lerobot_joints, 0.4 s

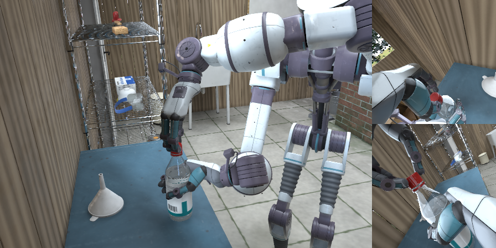R joints 49 1 -18 101 112 106 -46, 759 -285 107, 75 -53 -40, -59 -81 -1, 33, tips 22 33 151, 30 88 153, 6 85 154. L joints 138 -3 -106 83 79 -81 102, 730 -268 254, 1 -2 -100, -97 -25 0, 24, tips 23 -35 153, 33 -79 154, 9 -79 154. Torso joints 470. Camera 1364 171 638, -78 -49 -39, -52 85 -4
{"right_j1.pos": 49.3, "right_j2.pos": 0.7, "right_j3.pos": -18.4, "right_j4.pos": 101.0, "right_j5.pos": 111.9, "right_j6.pos": 106.4, "right_j7.pos": -46.0, "right_grip.pos": 27, "right_thumb_x.pos": 21.8, "right_thumb_y.pos": 33.3, "right_thumb_z.pos": 151.1, "right_index_x.pos": 29.9, "right_index_y.pos": 87.5, "right_index_z.pos": 153.1, "right_middle_x.pos": 5.7, "right_middle_y.pos": 85.0, "right_middle_z.pos": 154.3, "left_j1.pos": 138.0, "left_j2.pos": -3.3, "left_j3.pos": -106.1, "left_j4.pos": 82.8, "left_j5.pos": 79.1, "left_j6.pos": -81.4, "left_j7.pos": 102.0, "left_grip.pos": 20, "left_thumb_x.pos": 23.3, "left_thumb_y.pos": -34.5, "left_thumb_z.pos": 152.9, "left_index_x.pos": 33.4, "left_index_y.pos": -79.1, "left_index_z.pos": 154.4, "left_middle_x.pos": 8.6, "left_middle_y.pos": -79.2, "left_middle_z.pos": 154.4, "t1.pos": 469.9}

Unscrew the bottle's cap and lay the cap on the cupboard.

{"right_j1.pos": 49.5, "right_j2.pos": 0.7, "right_j3.pos": -18.3, "right_j4.pos": 100.7, "right_j5.pos": 112.0, "right_j6.pos": 106.5, "right_j7.pos": -46.2, "right_grip.pos": 15, "right_thumb_x.pos": 23.5, "right_thumb_y.pos": 56.9, "right_thumb_z.pos": 145.2, "right_index_x.pos": 29.8, "right_index_y.pos": 80.0, "right_index_z.pos": 151.6, "right_middle_x.pos": 6.4, "right_middle_y.pos": 70.7, "right_middle_z.pos": 149.2, "left_j1.pos": 137.4, "left_j2.pos": -4.5, "left_j3.pos": -105.7, "left_j4.pos": 81.2, "left_j5.pos": 79.1, "left_j6.pos": -84.7, "left_j7.pos": 103.8, "left_grip.pos": 7, "left_thumb_x.pos": 25.6, "left_thumb_y.pos": -64.6, "left_thumb_z.pos": 142.9, "left_index_x.pos": 30.8, "left_index_y.pos": -62.7, "left_index_z.pos": 149.0, "left_middle_x.pos": 8.4, "left_middle_y.pos": -65.3, "left_middle_z.pos": 148.8, "t1.pos": 469.7}
